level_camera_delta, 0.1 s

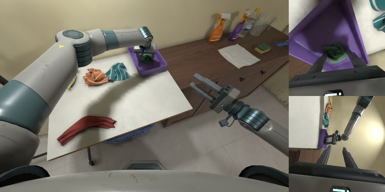R 229 445 381, -68 0 74, 0 -100 -1, 49. L 8 592 716, 3 89 45, -100 0 7, 84. Base. Head 0 56. Camera 1444, 0 83 56, 100 0 0

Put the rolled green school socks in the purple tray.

R501499501510500490500 L499486496500500500503 B500500500 E500500
